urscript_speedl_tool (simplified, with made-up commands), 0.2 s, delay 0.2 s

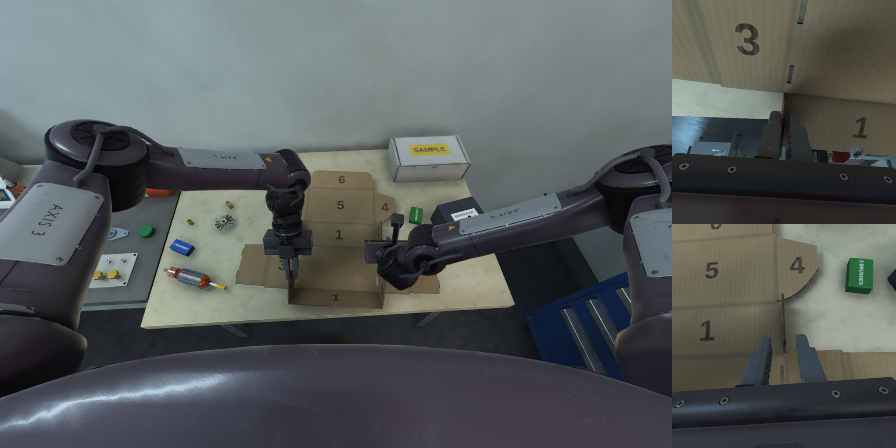R 125 657 350, 1 73 69, 100 0 -2, 26. L -114 660 257, 0 86 -51, 100 -1 -1, 7. Base. Head 0 58. Camera 1504, 0 85 53, 100 0 0

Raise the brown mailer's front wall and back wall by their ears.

right: speedl(in_tool([0.072, -0.003, -0.089, 0.00, -0.48, 0.00]), a=5)
right: rq_move(228)
left: speedl(in_tool([-0.040, 0.051, -0.132, -0.15, 0.65, -0.87]), a=5)
left: rq_move(114)
set_base([0.000, 0.000, 0.00])
set_head([0.00, 0.00])
